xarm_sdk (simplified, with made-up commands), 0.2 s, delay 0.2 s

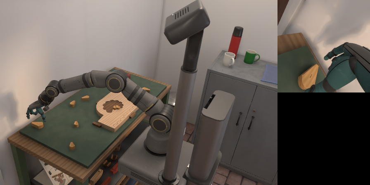R 659 192 70, 0 0 -100, 94 33 0, 50, tips 13 -3 105, 12 82 105, 6 37 62. Base. Camera -278 924 948, 38 -76 -53, -87 -49 7
arm.set_servo_cartesian([659.5, 191.7, 69.9, 179.9, 0.0, 109.5])
arm.set_gripper_position(523)
arm.move_thumb(12.5, -3.0, 104.6)
arm.move_index(12.1, 81.9, 105.0)
arm.move_middle(5.6, 36.6, 62.1)
base.move(0.0, 0.0, 0.0)

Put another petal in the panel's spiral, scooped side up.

arm.set_servo_cartesian([660.5, 191.0, 41.3, 179.9, 0.0, 109.5])
arm.set_gripper_position(450)
arm.move_thumb(12.6, 1.2, 104.7)
arm.move_index(12.1, 75.4, 105.0)
arm.move_middle(5.6, 36.9, 62.0)
base.move(-0.1, 0.0, 0.0)
